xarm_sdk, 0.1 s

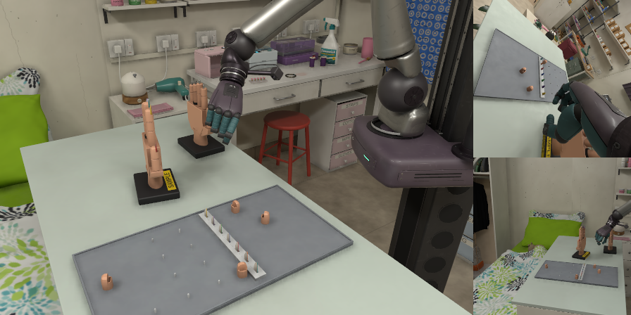R 506 95 141, 25 5 -97, 3 100 6, 12, tips 17 28 107, 17 67 107, 6 43 75, -10 40 67, -22 39 60. Base. Camera 503 921 528, -3 -89 -46, -100 3 0
arm.set_servo_cartesian([506.3, 95.2, 141.0, 176.4, 14.5, 177.3])
arm.set_gripper_position(110)
arm.move_thumb(17.2, 27.7, 106.7)
arm.move_index(17.5, 66.9, 107.4)
arm.move_middle(6.3, 43.4, 74.5)
arm.move_ring(-9.8, 40.2, 66.6)
arm.move_little(-21.5, 38.9, 60.0)
base.move(0.0, 0.0, 0.0)

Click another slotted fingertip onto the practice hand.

arm.set_servo_cartesian([494.5, 150.9, 106.5, 178.5, 6.1, 196.5])
arm.set_gripper_position(114)
arm.move_thumb(17.1, 27.7, 105.9)
arm.move_index(17.4, 66.9, 107.5)
arm.move_middle(5.5, 43.5, 74.2)
arm.move_ring(-9.8, 39.5, 66.1)
arm.move_little(-20.9, 38.9, 59.4)
